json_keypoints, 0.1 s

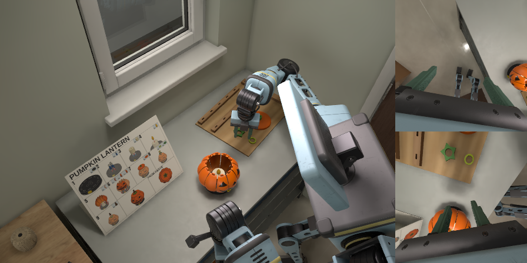R 343 -356 174, 1 0 -100, -98 21 -1, 46. L 494 179 307, 0 0 -100, 0 -100 0, 110. Base. Camera 574 527 1262, -3 -64 -77, -100 5 -1
{"right": {"points": [342.6, -356.7, 293.6, 375.6, -363.3, 173.8, 311.4, -349.2, 173.3]}, "left": {"points": [494.2, 179.1, 427.3, 494.2, 114.0, 307.3, 494.2, 244.0, 307.2]}, "base": [0.0, 0.0, 0.000]}

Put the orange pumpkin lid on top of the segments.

{"right": {"points": [313.8, -413.7, 278.6, 346.5, -420.7, 158.7, 282.3, -406.7, 158.4]}, "left": {"points": [494.2, 179.1, 427.4, 494.3, 114.1, 307.4, 494.2, 244.1, 307.4]}}
